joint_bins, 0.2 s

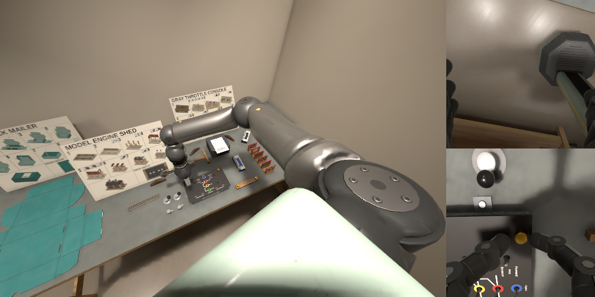R joints 79 22 -102 83 -73 -9 158, 533 -106 59, 0 -1 -100, 99 -11 0, 18, tips 0 -20 145, 23 102 129, 0 16 146, -23 101 130. L joints 13 146 -25 128 -48 38 -146, 317 484 384, 0 0 -100, 0 -100 0, 126, tips 0 76 145, 23 -74 147, 0 -74 147, -23 -74 147. Torso joints 866. Base. Head -34 49. Camera 119 -43 739, 54 -37 -75, -57 -82 0

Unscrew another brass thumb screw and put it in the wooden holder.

128 128 128 128 128 128 128 35 128 125 129 128 129 128 128 133 130 128 129 127 128 128 128 128 128 128 128 255 128 128 128 128 128 128 128 128 128 128 128 128 128 128 128 128 128 128
